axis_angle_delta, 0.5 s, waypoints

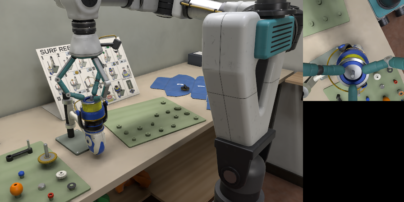R 401 156 173, 0 -1 -100, -49 87 -1, 32, tips 0 -22 167, 20 11 168, -20 10 168. Camera -204 550 486, 63 -67 -39, -73 -69 1

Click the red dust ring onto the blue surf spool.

position: 0.0 0.0 2.9; gripper: 3.3; thumb: 0.0 -0.1 0.1; index: -0.1 0.0 0.0; middle: 0.0 0.1 0.0
